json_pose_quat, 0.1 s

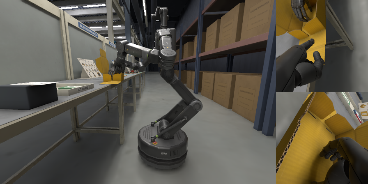R 511 -7 838, 21 0 -98, 6 100 2, 60, tips 14 9 124, 20 82 125, 4 86 125, -13 87 122, -28 89 109. L 336 328 887, -1 4 -100, -51 86 4, 0, tips 31 -83 87, 27 -144 97, 6 -40 64, -10 -38 58, -21 -38 54. Base. Camera 102 1261 938, 12 -98 -18, -99 -12 -2
{"right": {"position": [0.511, -0.007, 0.838], "rotation": [0.107, 0.029, 0.994, 0.006], "gripper": 0.060, "thumb": [0.014, 0.009, 0.124], "index": [0.020, 0.082, 0.125], "middle": [0.004, 0.086, 0.125], "ring": [-0.013, 0.087, 0.122], "little": [-0.028, 0.089, 0.109]}, "left": {"position": [0.336, 0.328, 0.887], "rotation": [0.001, -0.266, 0.964, 0.022], "gripper": 0.000, "thumb": [0.031, -0.083, 0.087], "index": [0.027, -0.144, 0.097], "middle": [0.006, -0.040, 0.064], "ring": [-0.010, -0.038, 0.058], "little": [-0.021, -0.038, 0.054]}, "base": [0.000, 0.000, 0.000]}

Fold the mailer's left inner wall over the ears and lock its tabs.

{"right": {"position": [0.511, -0.009, 0.827], "rotation": [0.104, 0.031, 0.994, -0.006], "gripper": 0.062, "thumb": [0.016, 0.009, 0.124], "index": [0.021, 0.085, 0.125], "middle": [0.004, 0.085, 0.125]}, "left": {"position": [0.307, 0.346, 0.862], "rotation": [0.019, -0.283, 0.958, -0.051], "index": [0.027, -0.146, 0.093], "ring": [-0.010, -0.038, 0.059], "little": [-0.020, -0.037, 0.055]}}
